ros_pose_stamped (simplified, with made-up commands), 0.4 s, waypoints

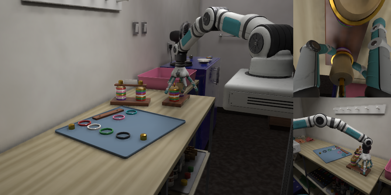R 554 -521 55, 0 1 -100, 74 -67 -1, 55, tips 0 -37 138, 106 -34 136, 21 29 136, -20 28 135, -100 -32 139. Base. Camera 36 965 443, 43 -86 -27, -89 -45 0
pose: {position: {x: 0.5537, y: -0.5208, z: 0.0546}, orientation: {x: -0.914, y: -0.405, z: 0.001, w: 0.003}}
gripper: {position: 0.0552}
thumb: {thumb_x: 0.0000, thumb_y: -0.0370, thumb_z: 0.1378}
index: {index_x: 0.1056, index_y: -0.0338, index_z: 0.1358}
middle: {middle_x: 0.0212, middle_y: 0.0286, middle_z: 0.1357}
ring: {ring_x: -0.0200, ring_y: 0.0278, ring_z: 0.1353}
little: {little_x: -0.1002, little_y: -0.0323, little_z: 0.1388}
base: {forward: 0.0000, left: 0.0000, turn_left: 0.000}

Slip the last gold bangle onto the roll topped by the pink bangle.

pose: {position: {x: 0.5537, y: -0.5208, z: 0.1046}, orientation: {x: -0.912, y: -0.409, z: 0.002, w: 0.005}}
gripper: {position: 0.0620}
thumb: {thumb_x: 0.0000, thumb_y: -0.0408, thumb_z: 0.1426}
index: {index_x: 0.1054, index_y: -0.0343, index_z: 0.1355}
middle: {middle_x: 0.0235, middle_y: 0.0320, middle_z: 0.1413}
ring: {ring_x: -0.0221, ring_y: 0.0315, ring_z: 0.1410}
little: {little_x: -0.1004, little_y: -0.0324, little_z: 0.1387}
base: {forward: 0.0000, left: 0.0000, turn_left: 0.001}
